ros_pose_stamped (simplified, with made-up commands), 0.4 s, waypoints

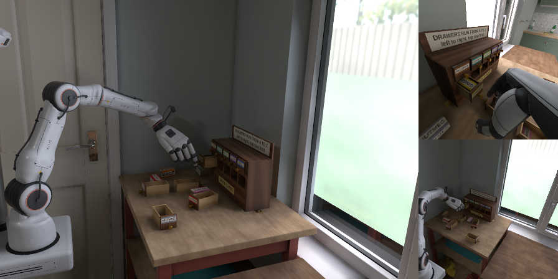R 705 177 118, 45 13 -88, 26 -96 -1, 43, tips 21 22 176, 22 111 178, 9 62 104, -14 57 91, -31 57 81. Base. Camera 192 -1229 600, 39 89 -25, 92 -39 3
pose: {position: {x: 0.7047, y: 0.1765, z: 0.1179}, orientation: {x: -0.962, y: -0.127, z: -0.238, w: 0.037}}
gripper: {position: 0.0427}
thumb: {thumb_x: 0.0213, thumb_y: 0.0222, thumb_z: 0.1763}
index: {index_x: 0.0217, index_y: 0.1106, index_z: 0.1779}
middle: {middle_x: 0.0092, middle_y: 0.0619, middle_z: 0.1043}
ring: {ring_x: -0.0141, ring_y: 0.0575, ring_z: 0.0913}
little: {little_x: -0.0312, little_y: 0.0568, little_z: 0.0807}
base: {forward: 0.0000, left: 0.0000, turn_left: 0.000}

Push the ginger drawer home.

pose: {position: {x: 0.7028, y: 0.1937, z: 0.1124}, orientation: {x: -0.951, y: -0.195, z: -0.234, w: 0.053}}
gripper: {position: 0.0429}
thumb: {thumb_x: 0.0208, thumb_y: 0.0225, thumb_z: 0.1763}
index: {index_x: 0.0217, index_y: 0.1103, index_z: 0.1779}
middle: {middle_x: 0.0092, middle_y: 0.0619, middle_z: 0.1044}
ring: {ring_x: -0.0140, ring_y: 0.0574, ring_z: 0.0934}
little: {little_x: -0.0303, little_y: 0.0567, little_z: 0.0832}
